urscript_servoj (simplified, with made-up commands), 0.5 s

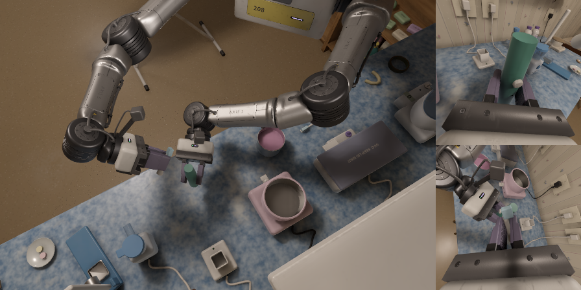R joints 85 22 -64 46 -53 94 57, 666 -123 230, -24 81 -54, 56 57 60, 10. L joints 93 -3 -115 79 19 -88 -66, 662 -62 127, 96 23 -18, 23 -97 0, 28. Torso joints 525. Base. Camera 817 89 851, -35 -15 -92, -36 93 -2
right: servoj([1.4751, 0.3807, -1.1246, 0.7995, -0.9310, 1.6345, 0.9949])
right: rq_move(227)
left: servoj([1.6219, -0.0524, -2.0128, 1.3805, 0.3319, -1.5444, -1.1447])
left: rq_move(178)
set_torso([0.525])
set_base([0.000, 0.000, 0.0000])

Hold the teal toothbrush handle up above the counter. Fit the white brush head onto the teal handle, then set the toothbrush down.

right: servoj([1.4373, 0.3758, -1.0653, 0.8388, -0.7622, 1.5730, 1.3380])
right: rq_move(236)
left: servoj([1.6509, -0.0127, -2.0146, 1.4568, 0.3004, -1.4832, -1.1498])
left: rq_move(255)
set_base([0.000, 0.000, 0.0003])
